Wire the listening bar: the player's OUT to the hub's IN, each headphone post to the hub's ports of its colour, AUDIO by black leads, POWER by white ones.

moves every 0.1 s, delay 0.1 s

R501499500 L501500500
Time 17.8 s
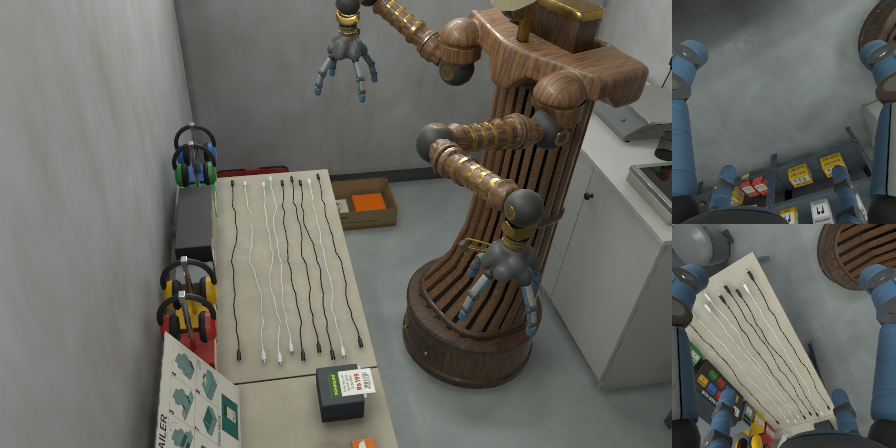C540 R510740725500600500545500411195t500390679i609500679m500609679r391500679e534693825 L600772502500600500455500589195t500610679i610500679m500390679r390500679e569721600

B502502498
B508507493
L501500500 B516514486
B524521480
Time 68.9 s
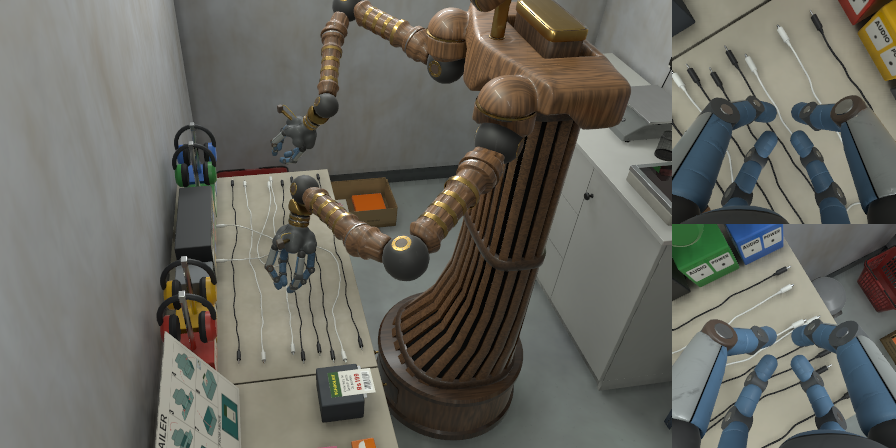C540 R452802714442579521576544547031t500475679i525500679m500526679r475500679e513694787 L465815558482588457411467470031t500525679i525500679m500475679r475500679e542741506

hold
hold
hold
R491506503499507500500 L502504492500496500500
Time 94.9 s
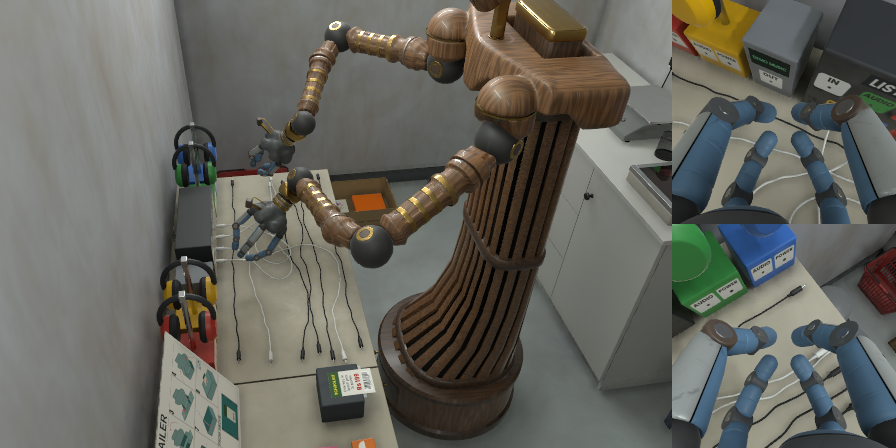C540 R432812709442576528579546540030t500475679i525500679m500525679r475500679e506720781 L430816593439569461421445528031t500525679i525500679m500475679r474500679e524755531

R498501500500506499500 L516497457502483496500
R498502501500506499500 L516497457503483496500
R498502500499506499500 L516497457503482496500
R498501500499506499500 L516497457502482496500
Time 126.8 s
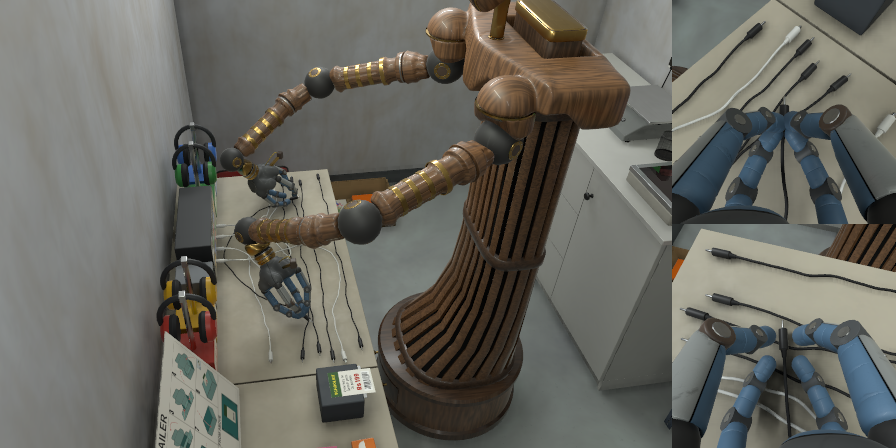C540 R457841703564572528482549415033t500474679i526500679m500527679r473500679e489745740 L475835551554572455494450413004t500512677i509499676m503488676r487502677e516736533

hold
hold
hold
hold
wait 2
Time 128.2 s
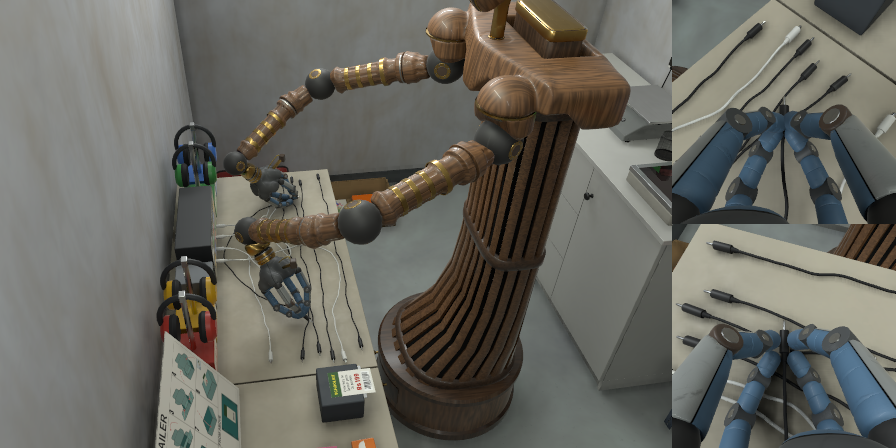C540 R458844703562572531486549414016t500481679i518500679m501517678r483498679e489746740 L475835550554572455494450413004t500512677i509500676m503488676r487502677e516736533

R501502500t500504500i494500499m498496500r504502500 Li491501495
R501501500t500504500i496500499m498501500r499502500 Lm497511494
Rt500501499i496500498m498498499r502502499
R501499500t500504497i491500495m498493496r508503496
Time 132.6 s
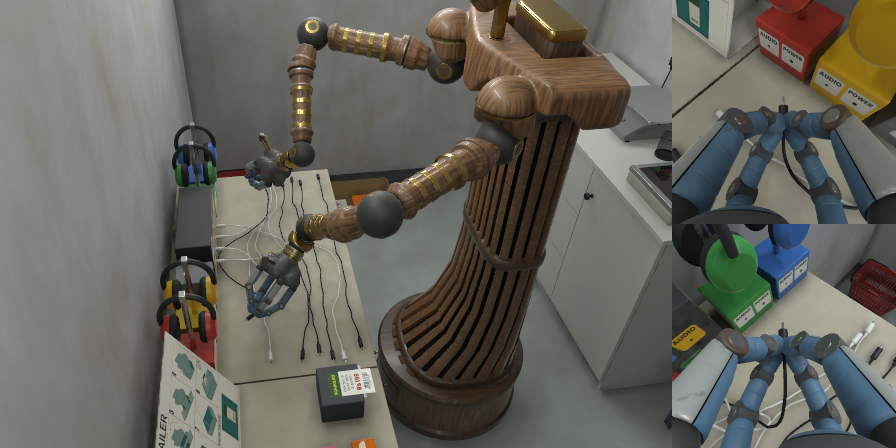C540 R428809684434562543575560529005t500488677i509500677m503512678r488497678e484698733 L442827544444562445420442516005t500512677i509500676m502487677r488502677e526717516

R493504474501481501500e499515506 L491503496499516501500e516505483
R493505473501481501500e499515505 L492503497499516501500e518508483
R493506473501481501500e499509500 L492504498499516501500e517506485
R492507479501481501500e501514510 L492505498499516501500e519509485
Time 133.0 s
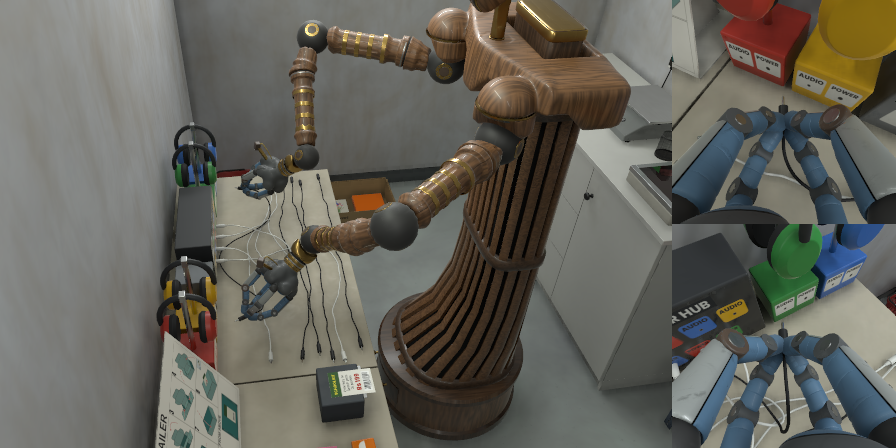C540 R424811671424560525563559551005t500488677i508500677m503512678r488497678e484701734 L438828543432561459427442535005t500512677i509500676m502487677r488502677e534719509

R490507487501482501500e503515519 L493506498499517501500e522513484
R489509494501482501500e504513523 L493506498499517501500e518510487
R489509497501481501500e507514530 L494506498499516501500e512504492
R488510500501481501500e508513529 L494507498499516500500e516508490
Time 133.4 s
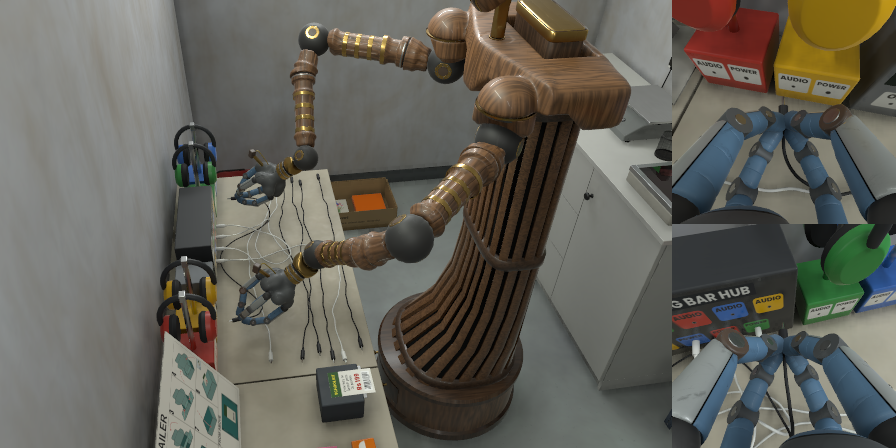C540 R419815664419559505546558567005t500488677i508500677m503512678r488497678e485705739 L434831542423559475438442553005t500512677i509500676m502487677r488502677e542722502

R487511501500482501500e508514528 L494507499499515500500e517515490
R487510500500489500500e507521522 L494508498500509501500e510515495
R489510500499496500500 L495507499e501512501
R493506501 L496504499500501500500e497507503
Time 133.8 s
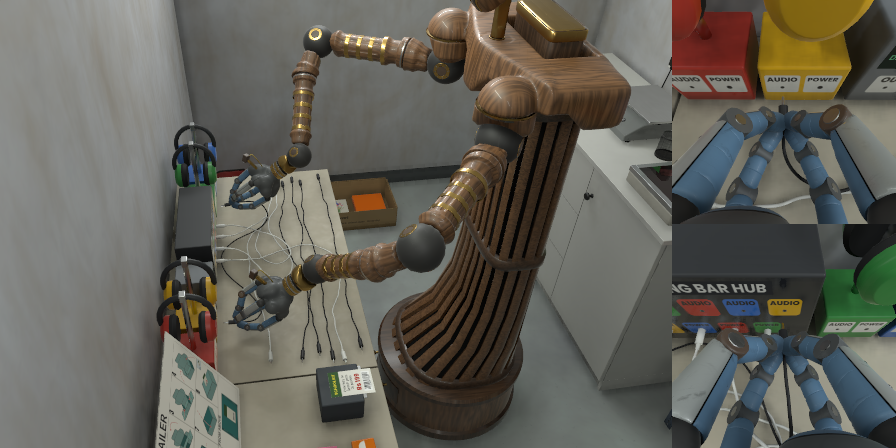C540 R413819663420559489531557576005t500488677i508500677m503513678r488497678e488712750 L431835542420559488449443564005t500512677i509500676m502487677r488502677e548726498

hold
hold
R502499501500500500500
R501499501
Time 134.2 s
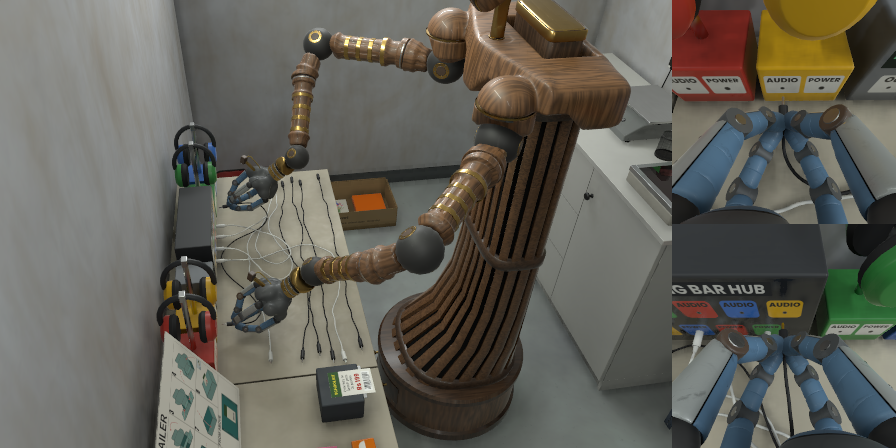C540 R412821663420558488531558576005t500488677i508500677m502513678r488497678e488714751 L430836542420559489449443564005t500512677i509500676m502487677r488502677e548727498

hold
hold
R500500501
hold
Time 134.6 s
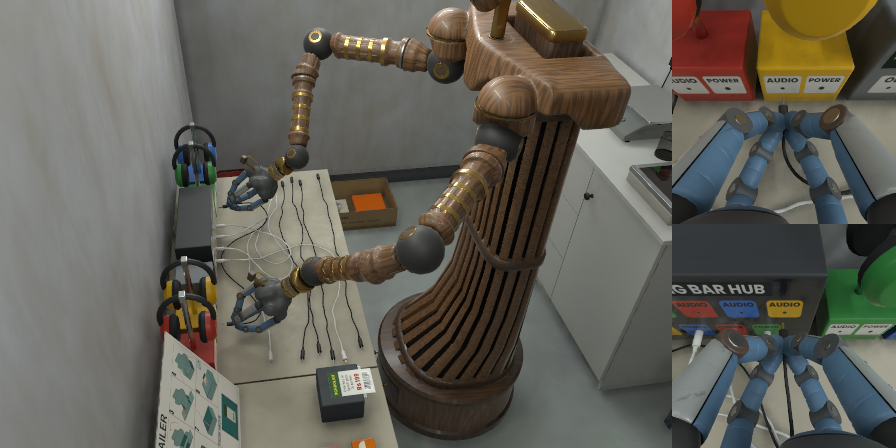C540 R412821663420558488531557576005t500488677i508500677m502513678r488497678e488714751 L430836542420559489449443564005t500512677i509500676m502487677r488502677e548727498

R501499501
hold
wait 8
R497498501499500503500 L497499500500500499500
R493497502499500506500 L494500500
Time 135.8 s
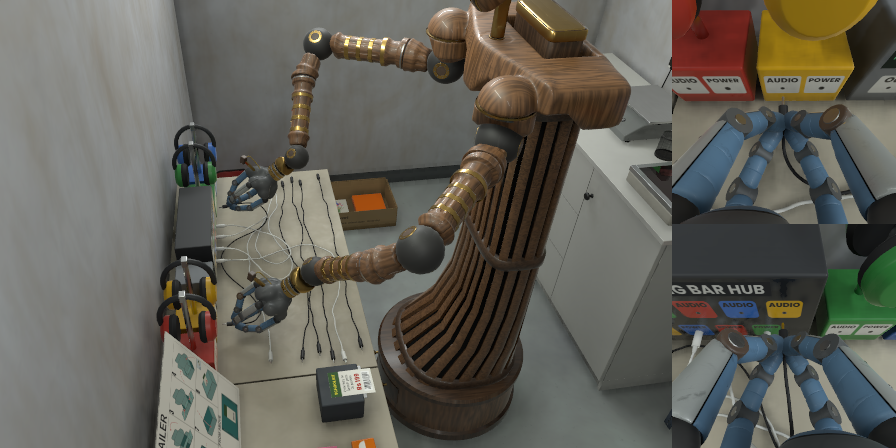C540 R412821663420558488531557576005t500488677i508500677m502513678r488497678e488714751 L430836542420559489449443564005t500512677i509500676m502487677r488502677e548727498

R494499502 L492501500500500498500
R496501501 L492502499
R497502500 L494502499500500499500
R498503500 L497503500
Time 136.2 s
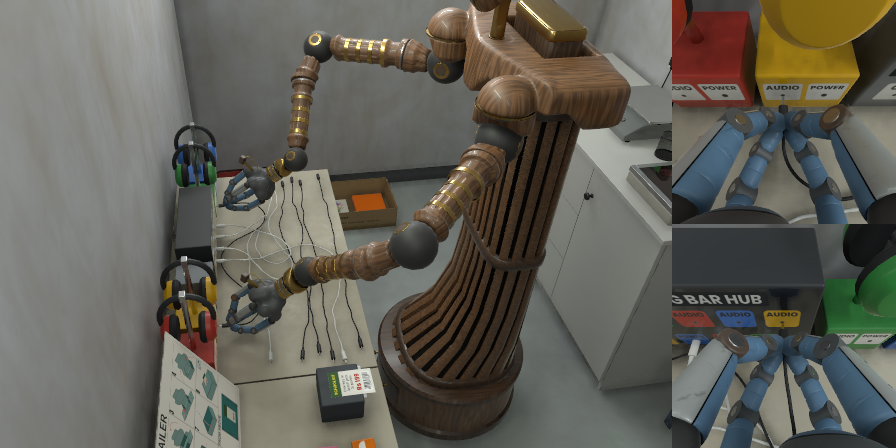C540 R409820664417554488528559575005t500488677i508500677m502513678r488497678e488717751 L426837541421561488447444564005t500512677i509500676m502487677r488502677e545726501

R499502500 L498501500
R499500500 L499499500
R499498500 L499497500t500495497i493501496m497509495r511498494
R499497500 L499496501t500496498m497508496r510498495
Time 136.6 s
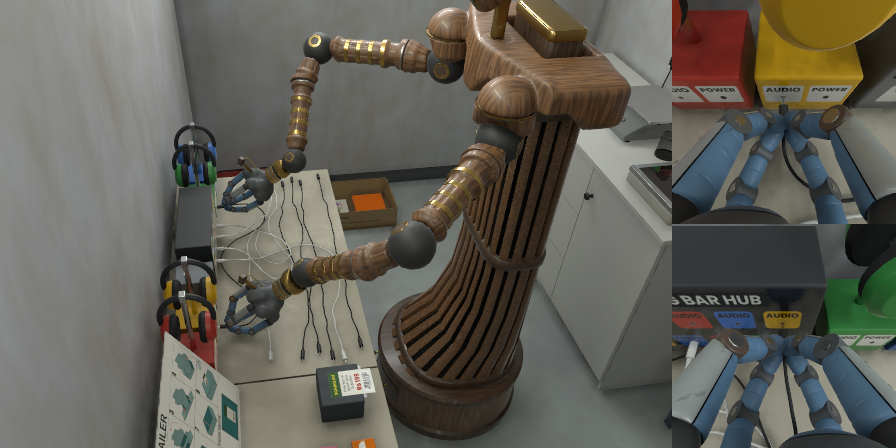C540 R407821663417554488528559575005t500488677i508500677m502513678r488497678e488718750 L425838541422561489447444564004t500512677i508499676m503489676r488502677e544726501

L498497501t500495497i492501496m497509495r511498494
R499499501 L498499500t500494497i491501495m498511494r513498493
L499500500500500500500t500493496i490500494
Lt500495498i494500497m498508496r510498495
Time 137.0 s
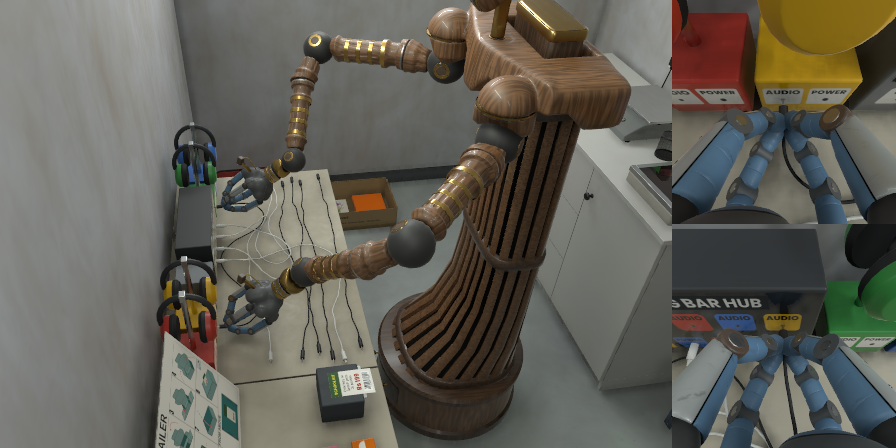C540 R407821663417554488528559575005t500488677i508500677m503513678r488498678e488717750 L424838541422561489447444564005t500512677i509500676m502487677r488502678e543726502

R500499500500500501500 Lt500498499i497500498m498505497r505498497
Lr506498497
R500500501
Li496500498
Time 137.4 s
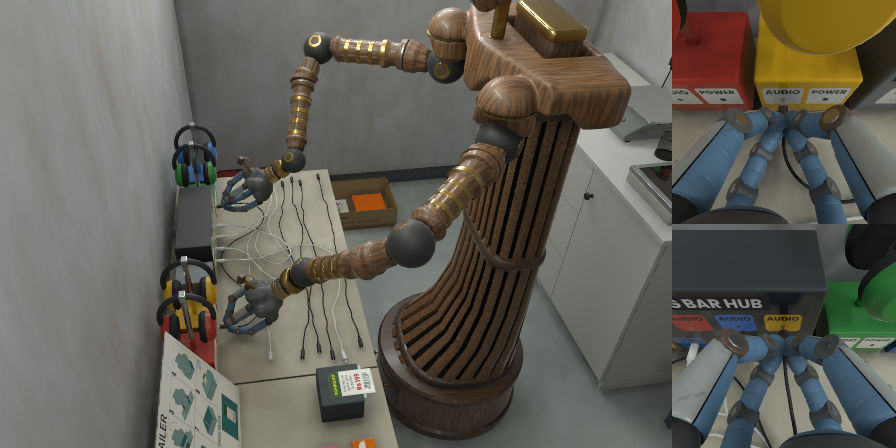C540 R407821663416554488527560576005t500488677i508500677m503513678r488498678e488718750 L424838541422562489447444564007t500513678i509500676m501486678r487501678e543726502

hold
hold
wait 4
L500498500
R500501500 L499496500
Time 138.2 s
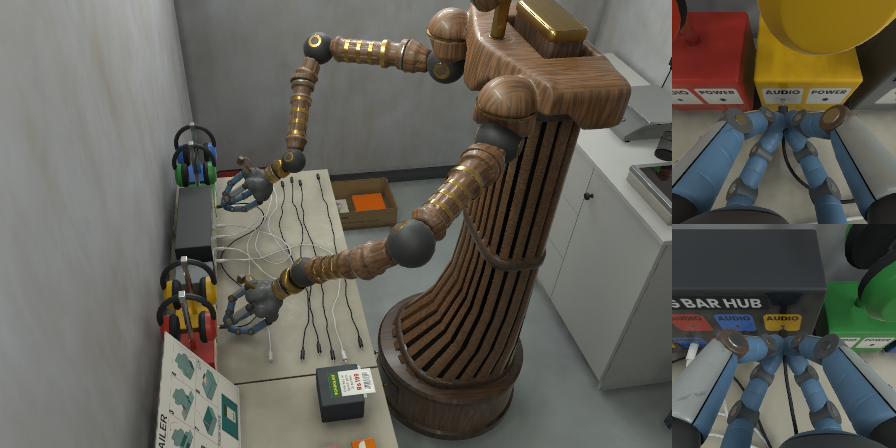C540 R407821663416554488527560576006t500488677i508500677m502513678r488498678e488718750 L424838541422562489447444564007t500513678i509500677m501486678r487501678e543726502

R499502499 L499493499
R498501499 L497494499m499507497
R496500500 L496497499
R494500500 L495499500
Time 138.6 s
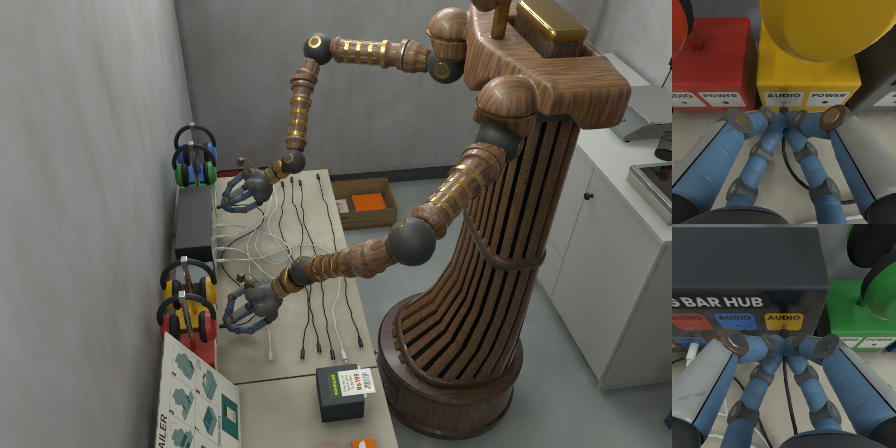C540 R407822663416554488527560576005t500488677i508500677m503513678r488498678e488718750 L424836541422562489447444564007t500513678i509500677m501486678r487501678e543724502

R494499500 L494499499
R494498501 L493499499
R492499501 L493499498t500497499
R491500500 L491499498
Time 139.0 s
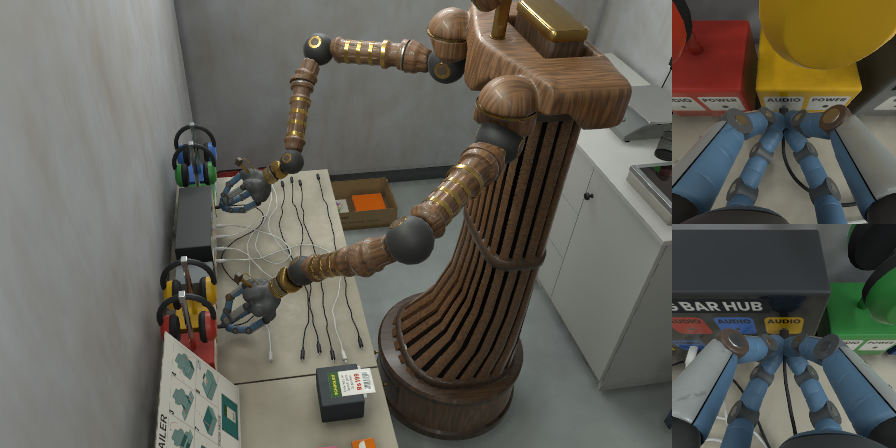C540 R405822662417554488527560576005t500488677i508500677m502513678r488498678e488718749 L423836541422562489447444564008t500513678i509500677m501485678r487500678e542724502

R490499500 L490499498
R490499500 L491500498
R490498501 L490499497t500497498
hold
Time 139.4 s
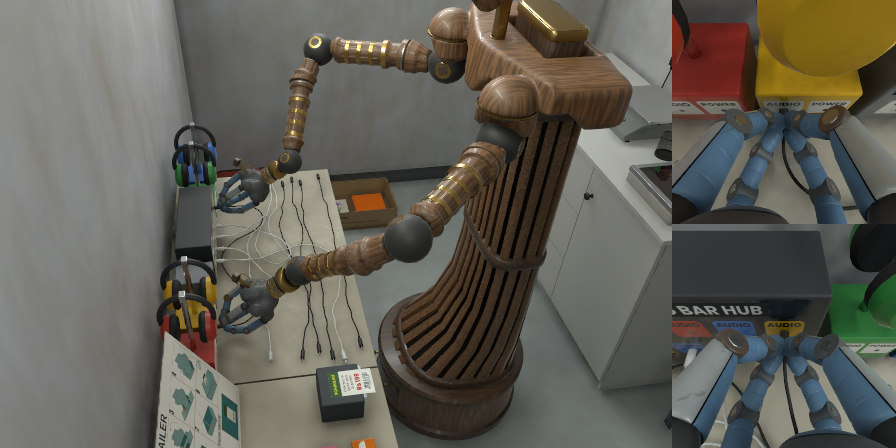C540 R404822662417554488528559576006t500488677i508500677m502514678r488498678e487718748 L421836540422562489447445564007t500512678i509499677m500485678r486500678e541724503

Rt500504498i494500496m499489494r510501494
Rt500502499i496499498m499492496r507501496
hold
R491499501 Lt500499500i499501500m500505498r505500498
Rm499491496
Lt500499500
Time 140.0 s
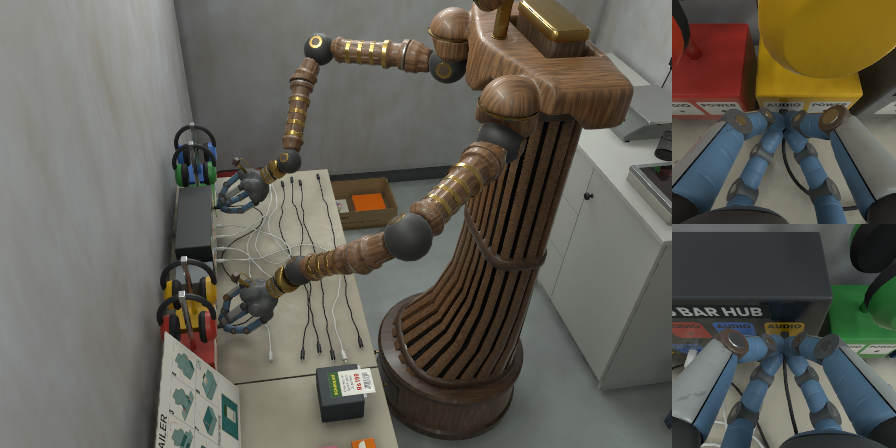C540 R404822662417555488528559576008t500487677i509500677m501515679r486499678e487718748 L421836540423563489446445564009t500513678i510499677m500485678r485500678e540723504

R492499501t500502499i497500498m499492497r507501497 L492500498t500500499i500501499m500504498r504500498
R495499501t500497500i504500499m499499498r500501498 L495500499t500504500i505501500m500499499r499500499
R498499502t500490501i513500501m499507500r492501500 L498500499t500510500i512501501m500493500r492501500
R500499502t500488502i516500502m499510500r489501501 L500500500t500511501i514501502m500491501r490501501
R502499502t500491501m499510501r489501501 L502500501m501491502r490501502
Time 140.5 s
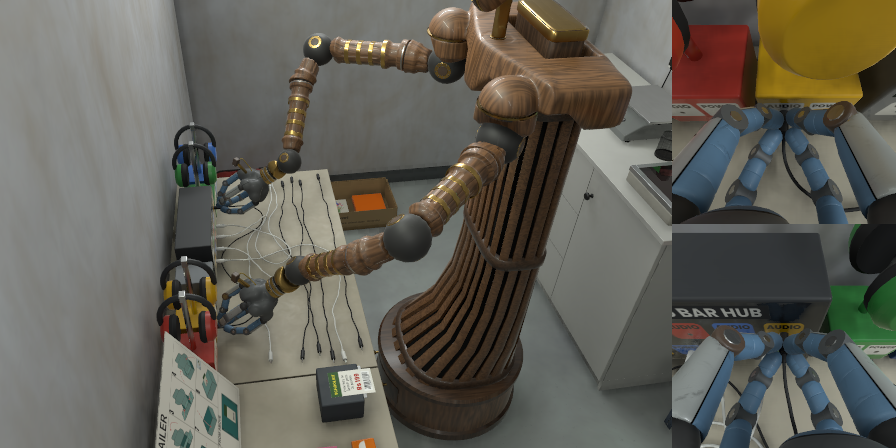C540 R403822662417554488528559576017t500481678i515500677m501518678r483499677e487718748 L421836540422562489447445564018t500519678i516500677m500481678r482500677e540723503

Rr492501501 L504499501i506500501m500493501r493500501
R505496501t500499500m500502500r497500500 L505495501m500498500r498500500
R504492501r500500501 L504491501
R504487501r501500500 L504487501m500501500
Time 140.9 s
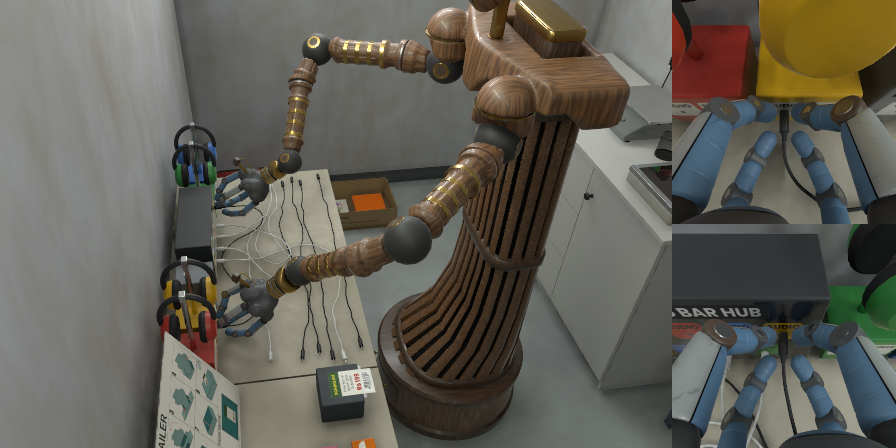C540 R404821662416554488527560576031t500475679i525500679m500525679r474500679e487718749 L421835540422561489447444564031t500525679i525500679m500474679r474500679e541724502

R505482502 L505483502
R509477503 L510476503
R516472504500501499500 L518470504500499500500
R524473509499504498500 L528470504501495498500
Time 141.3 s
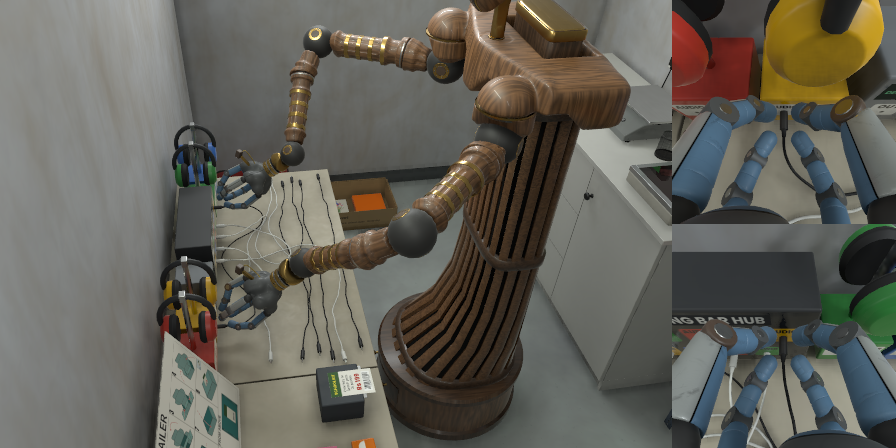C540 R407813663417554488528560575031t500475679i525500679m500525679r475500679e488712751 L425827541422561489447444564031t500525679i525500679m500475679r474500679e543717501

R529482517499509497500 L537477505503489496500
R531492523499513495500 L542485505504485495500
R530498526498515494500 L543491505504483494500e504491498
R529500527498515495500 L543494505504483494500e504496498
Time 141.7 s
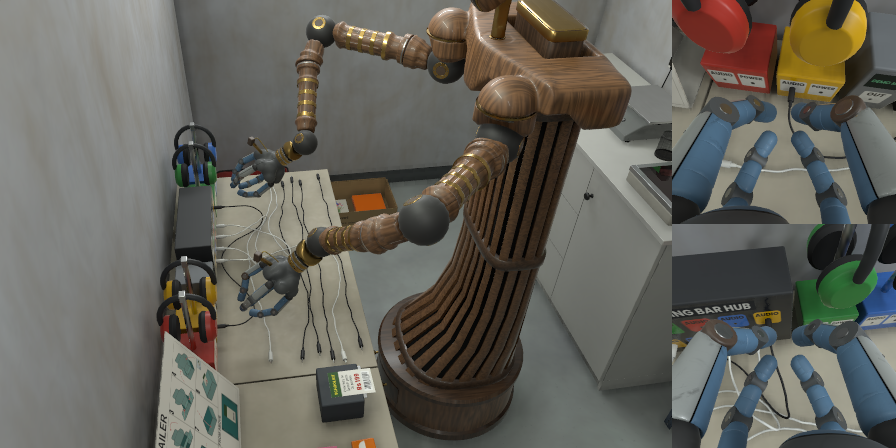C540 R420806671419558498541559569031t500475679i525500679m500525679r475500679e490705755 L441818542428566479434445551031t500525679i525500679m500475679r474500679e548706498

R529502528499515495500 L544495505504483494500e502495499
R530503529499515494500 L545495504504483494500
R530504529499515494500 L545496504504483494500
R530506529499515494500 L545498504505483494500
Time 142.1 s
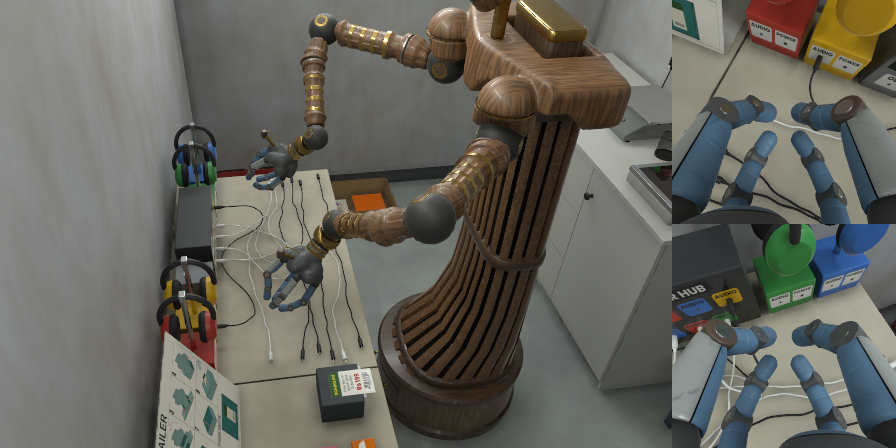C540 R431807681424564512557557559031t500475679i525500679m500525679r475500679e493705760 L458816543439573468421448532031t500525679i525500679m500475679r474500679e551703496

R529506528499515494500 L544497504505482494500
R529506528499515494500 L545498504504482494500
R528506529499515494500 L545498504504483493500
R528506529499515494500 L545498504504483493500
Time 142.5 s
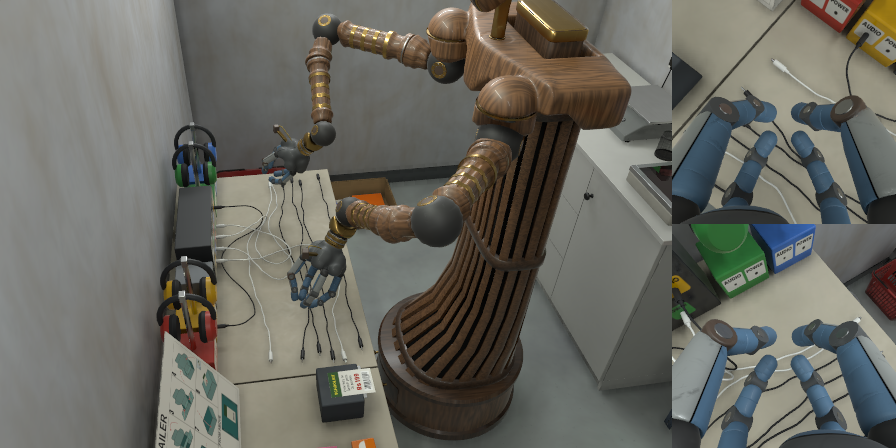C540 R446810695435571527575552541031t500475679i525500679m500525679r475500679e495708766 L481815544456581460411454504030t500525679i525500679m500475679r474500679e554704494

R529506530499516495500 L545499503504482494500
R529507529499515495500 L545499503504483494500
R528507529499515494500 L545499504504483493500
R523505524499512495500 L537499503504486494500
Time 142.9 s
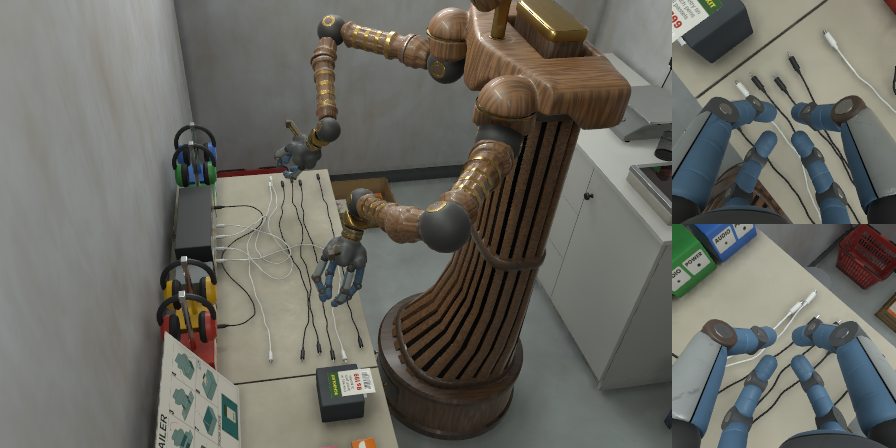C540 R459813708448577538586547522031t500475679i525500679m500525679r475500679e500711773 L501814545474586457410462479030t500525679i525500679m500475679r474500679e558706492

R512503512499507497500 L519500502502492497500
hold
R500500500
hold
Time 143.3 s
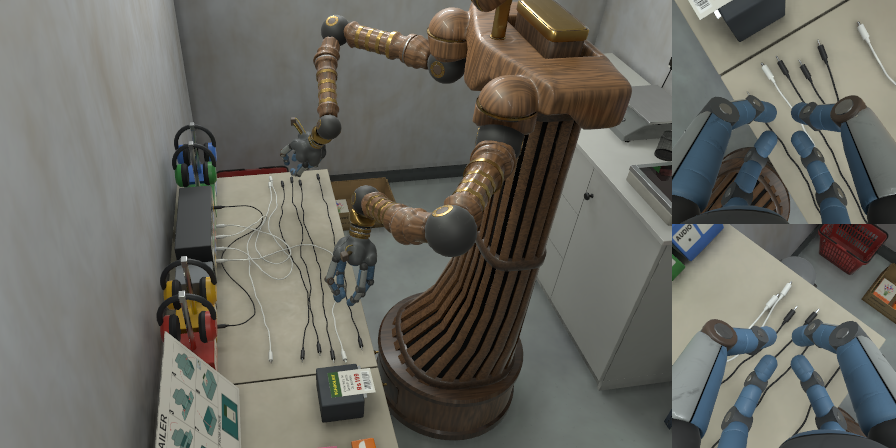C540 R463814713455579541589544514031t500475679i525500679m500525679r475500679e502713777 L508814545482588457411466469030t500525679i525500679m500475679r474500679e561708490

hold
hold
R503500500
hold
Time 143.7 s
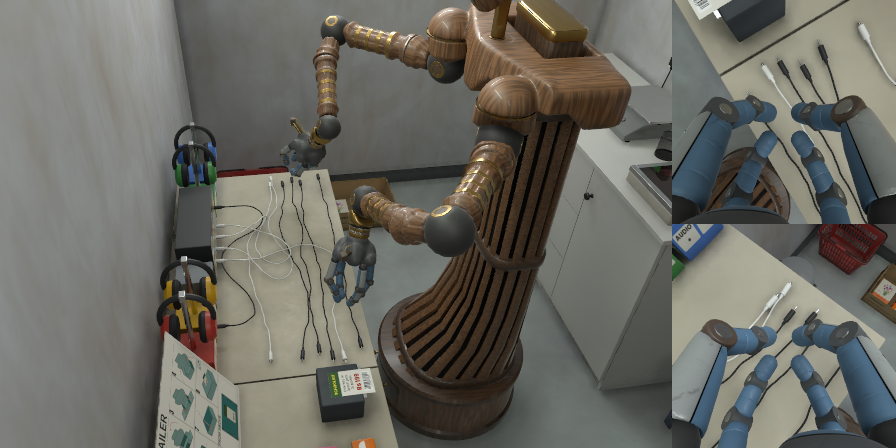C540 R463814713455579542589544514031t500475679i525500679m500525679r475500679e502713777 L508814545482588456411467469030t500525679i525500679m500475679r474500679e561708491

hold
hold
R489507512499507499500 L497508489500494500500
R477515522497514499500 L492517478499487500500
R472519526496516498500 L490521474499484500500
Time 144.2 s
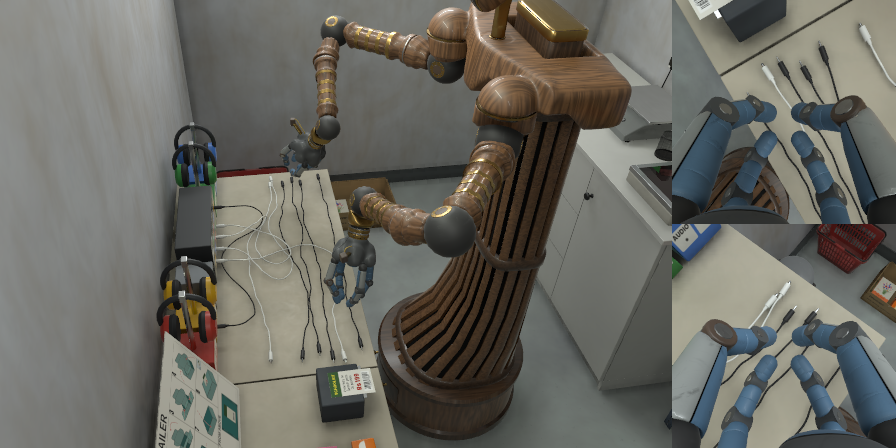C540 R462815715457579543590543510031t500475679i525500679m500525679r475500679e503714777 L507816543484588456412467466030t500525679i525500679m500475679r474500679e561709490

R473519526496516498500 L490520475499484500500
R473518525497517498500 L491520475499485501500
R474519524497517499500 L492521475498485501500
R475521524497516499500 L493522476498485500500
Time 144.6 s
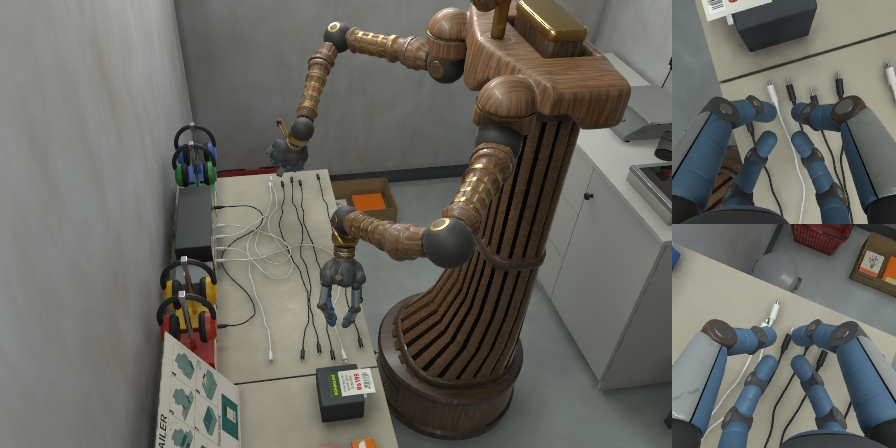C540 R450824726472583548590540484031t500475679i525500679m500525679r475500679e505721780 L503825532495588452423466446030t500525679i525500679m500475679r474500679e561717490

R477523523496515499500e498518494 L492523477499485500500
R479526521497512499500 L492525479499488501500
R483528517498509500500 L494526482499492501500
R491525509 L497522490
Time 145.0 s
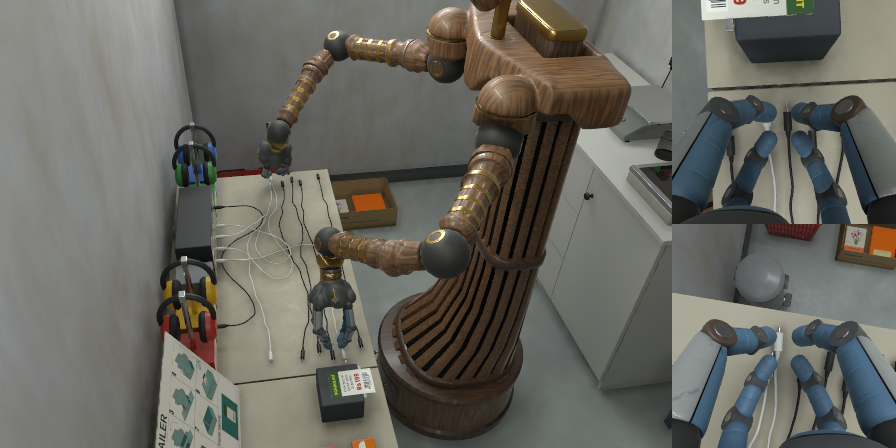C540 R441833735484586549586537464031t500475679i525500679m500525679r475500679e505729779 L499835522505587451435465432030t500525679i525500679m500475679r474500679e560725491

R498517503 L499516498500499501500
R501509500 L501508501
R501502500500500500500
Lr496498502
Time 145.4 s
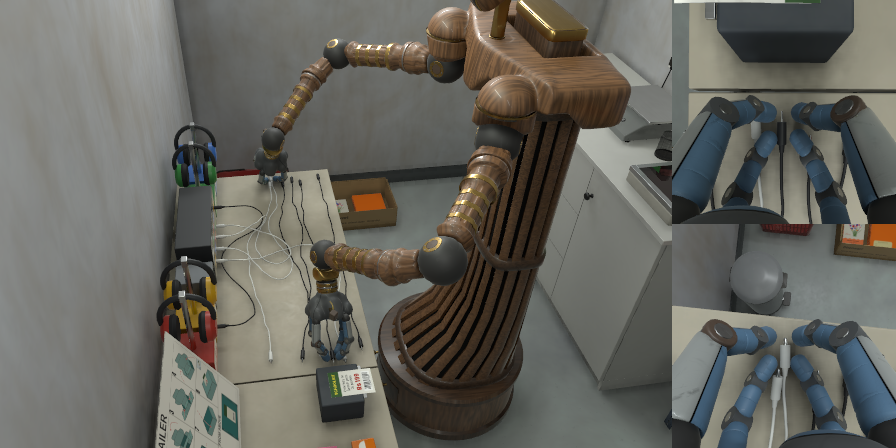C540 R437843739487586549584536459030t500475679i525500679m500525678r475500679e505735777 L498843519507587451439464429030t500525679i525500679m500475679r479502677e560730492

Lr495497503
Lr494496503
Lr493496503
Lr492496503
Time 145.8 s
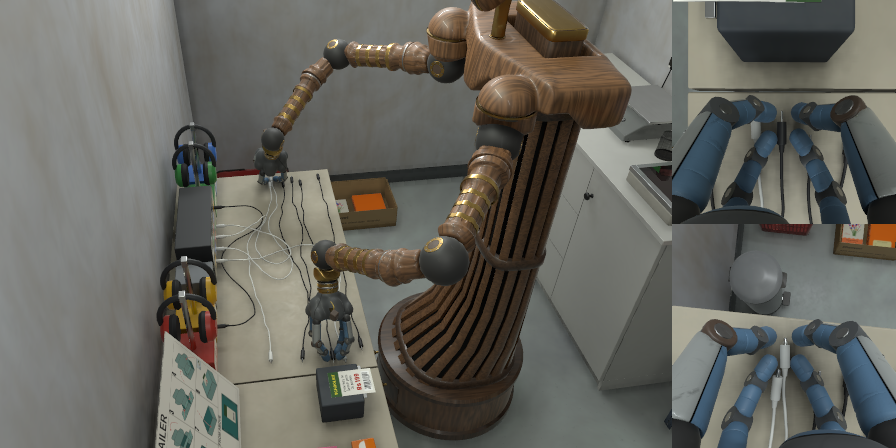C540 R437843739488586549584535458030t500475679i525500679m500525678r475500678e505735777 L498843519506587451440464429030t500525679i525500679m500475679r479502677e560730492

R500499500
Lr491496504
Lr490495504
hold
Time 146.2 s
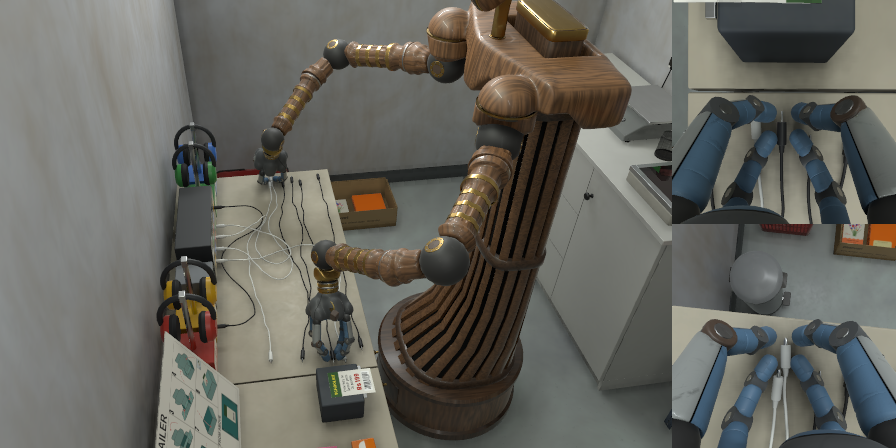C540 R437843739487586549584536458030t500475679i525500679m500525678r475500678e505735777 L498843519506587451440464429030t500525679i525500679m500475679r478501678e561730492

Lr489495504
hold
L503496496503500499500r488495504
L504485489509500500500
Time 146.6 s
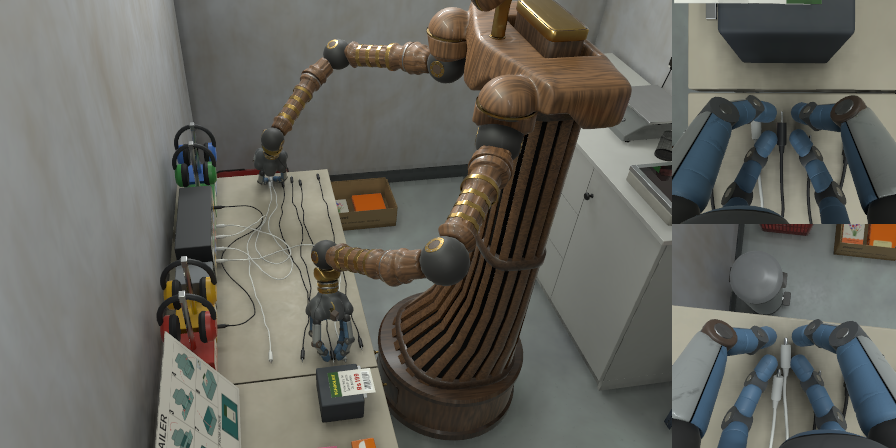C540 R437843739487586549584536458030t500475679i525500679m500525678r475500678e505735777 L498843519506587451440464429030t500525679i525500679m500475679r478501678e561730492

L506477482513500501500e535479483
Rr499500501 L507476478515500502500r504502499
L506490480514500502500r507504498
R501499500 L504512485512500502500r507504497
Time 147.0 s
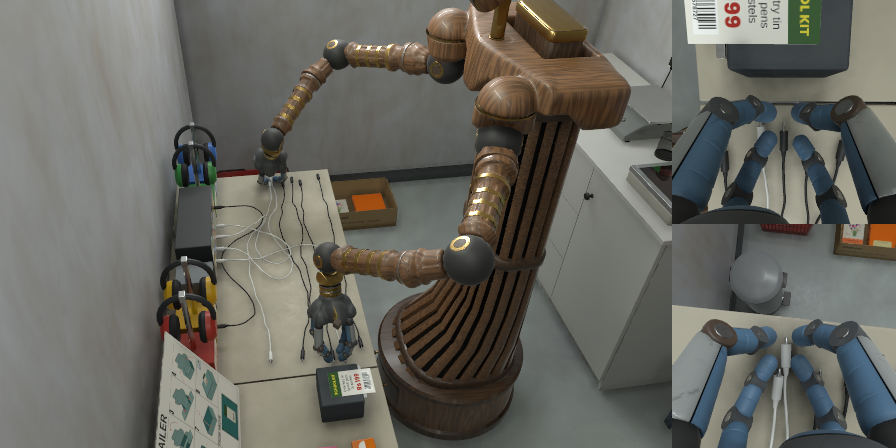C540 R437843738488586549584535459030t500475679i525500679m500525678r476500678e505735777 L499837513505593464440474424030t500525679i525500679m500475679r467496682e575723485

L502524492509500502500
L501522497r502501499
L501514500r501500500
L502509499
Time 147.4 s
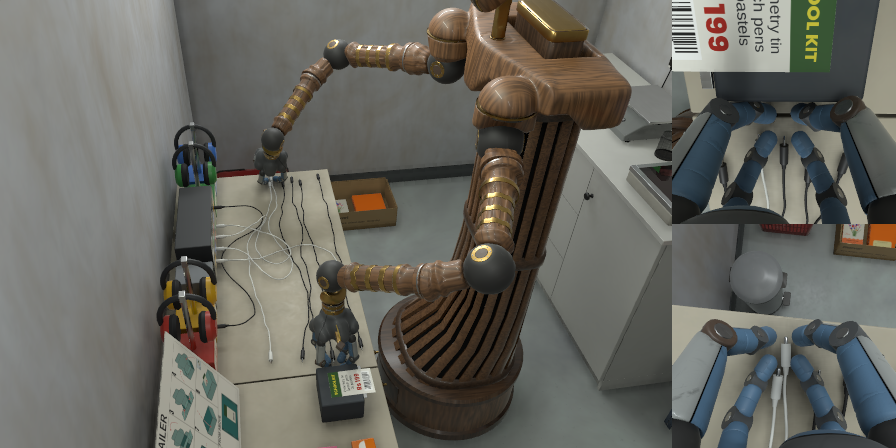C540 R437843738487586549584536458030t500475679i525500679m500525678r475500679e505735777 L500843509503598479441485421030t500524679i524499678m500475679r474500679e583728483

L501504499501500500500
L500504502i501501501
L498503506498500499500t500501500
L497502510492500498500
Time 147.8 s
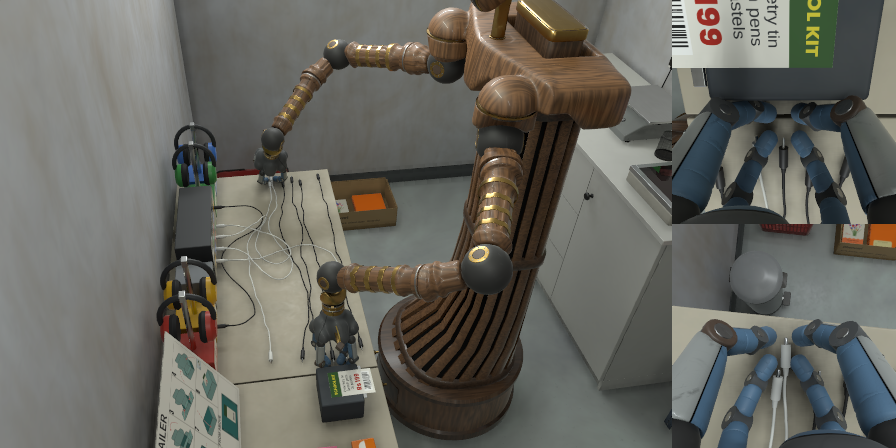C540 R437843739487586549584536458030t500475679i525500679m500525678r475500679e505735777 L500844509503597478440484422029t500525679i525500679m500476679r475500679e582729484

L496500516487500497500
L496499522485500497500i500499499m498496501
L497499523485500498500m498495502r496498502e455503518
L498499520487500499500m498495502r495498502
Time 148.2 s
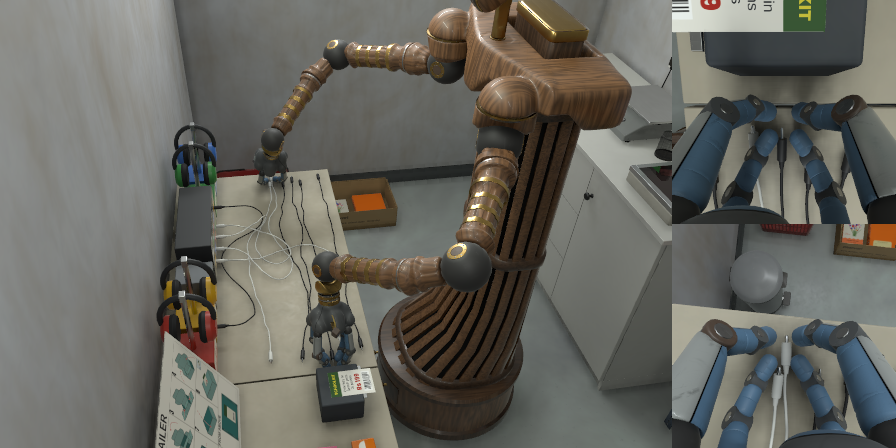C540 R437843738487586549584536459030t500475679i525500679m500525678r475500679e504735777 L498844514506592462440473425028t500526679i525500679m501478677r478501678e569730488

L499499514491500499500m498495502
Lm498495502r495498502
Lm498495502r495498502
L502500501m498495502
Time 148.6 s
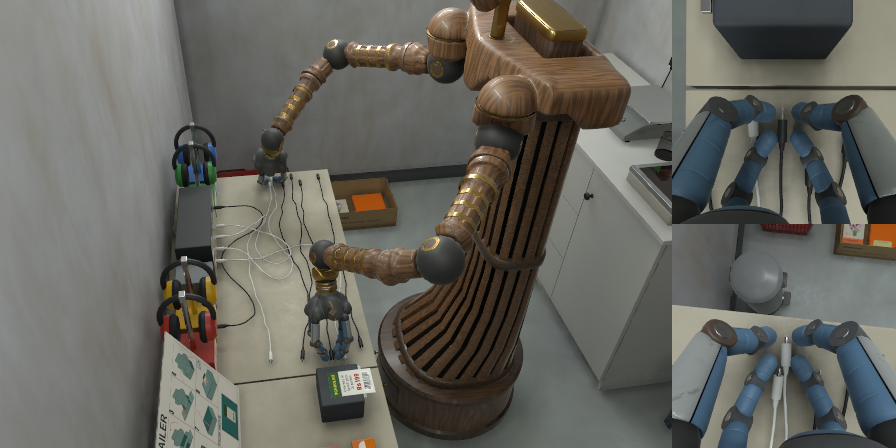C540 R437843738487586549584536458030t500475679i525500679m500525678r475500679e505735777 L497844520507587451439464429030t500525679i525500678m501476678r476501678e559731493

Lr495498502
hold
Rt500503500i496500500m500498501r504500500 Lt500497500i497500500m499500502r500498501
R502501501t500505500i495500500m500492501r505500500 L503500497t500491500i492500500m500507501r503499501
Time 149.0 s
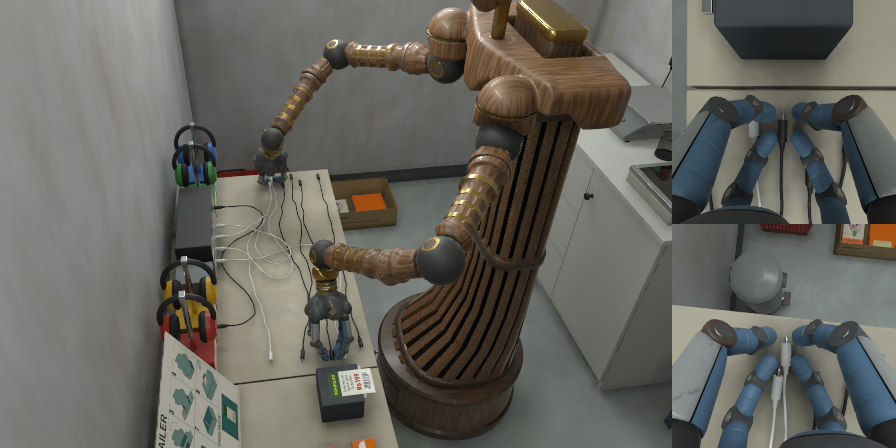C540 R437843738487586549584536458030t500475679i525500679m500525678r475500679e505735777 L497844519507587451439465429030t500525679i525500678m500476678r476501678e559731493

R503502501t500505500i494500500m500495500r505500500 L504500494t500495500i491500500m500504500r504499500
R502503500t500505500i494500500m500495500r505500500 L503503495t500495500i495500500m500505500r505500500
R501504499i497500500m499499500r502501500 L501506499t500497500i496500500m500504500r505500500
R501504500t500502498i496500497m499495498r503501498 L501505501t500498499i498500498m499502499r501499499
